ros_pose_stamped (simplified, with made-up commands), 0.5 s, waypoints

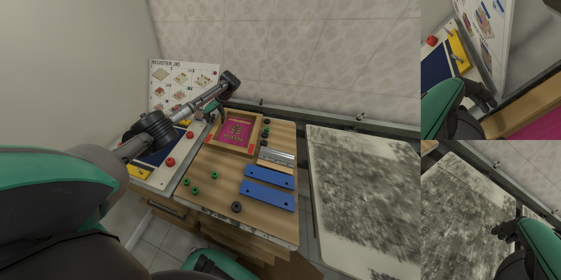R 447 -328 956, 1 -2 -100, 100 -1 1, 96, tips 15 -12 123, 21 106 124, 4 106 125, -13 107 122, -28 104 102. L 613 339 855, 2 -21 -98, 14 -97 21, 44, tips 15 -17 124, 24 -76 125, 6 -76 125, -10 -41 66, -21 -39 60. Base. Head 30 38. Camera 120 71 1286, 60 38 -71, 49 -87 -5
right_pose: {position: {x: 0.4474, y: -0.3281, z: 0.9564}, orientation: {x: 0.710, y: 0.704, z: -0.001, w: 0.010}}
right_gripper: {position: 0.0960}
right_thumb: {thumb_x: 0.0150, thumb_y: -0.0121, thumb_z: 0.1231}
right_index: {index_x: 0.0211, index_y: 0.1057, index_z: 0.1242}
right_middle: {middle_x: 0.0040, middle_y: 0.1063, middle_z: 0.1253}
right_ring: {ring_x: -0.0125, ring_y: 0.1067, ring_z: 0.1216}
right_little: {little_x: -0.0281, little_y: 0.1044, little_z: 0.1022}
left_pose: {position: {x: 0.6134, y: 0.3388, z: 0.8548}, orientation: {x: 0.992, y: 0.070, z: 0.005, w: 0.105}}
left_gripper: {position: 0.0439}
left_thumb: {thumb_x: 0.0152, thumb_y: -0.0173, thumb_z: 0.1243}
left_index: {index_x: 0.0239, index_y: -0.0758, index_z: 0.1251}
left_middle: {middle_x: 0.0060, middle_y: -0.0765, middle_z: 0.1253}
left_ring: {ring_x: -0.0098, ring_y: -0.0406, ring_z: 0.0663}
left_little: {little_x: -0.0210, little_y: -0.0388, little_z: 0.0597}
base: {forward: 0.0000, left: 0.0000, turn_left: 0.000}
head: {pan: 0.522, tilt: 0.663}

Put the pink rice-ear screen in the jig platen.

right_pose: {position: {x: 0.4474, y: -0.3281, z: 0.9573}, orientation: {x: 0.708, y: 0.706, z: -0.007, w: 0.009}}
right_thumb: {thumb_x: 0.0149, thumb_y: -0.0120, thumb_z: 0.1231}
left_pose: {position: {x: 0.6134, y: 0.3388, z: 0.8288}, orientation: {x: 0.992, y: 0.070, z: 0.005, w: 0.105}}
left_gripper: {position: 0.0444}
left_thumb: {thumb_x: 0.0153, thumb_y: -0.0173, thumb_z: 0.1243}
left_middle: {middle_x: 0.0059, middle_y: -0.0769, middle_z: 0.1252}
left_ring: {ring_x: -0.0098, ring_y: -0.0408, ring_z: 0.0656}
left_little: {little_x: -0.0216, little_y: -0.0387, little_z: 0.0597}
base: {forward: 0.0001, left: 0.0001, turn_left: 0.000}
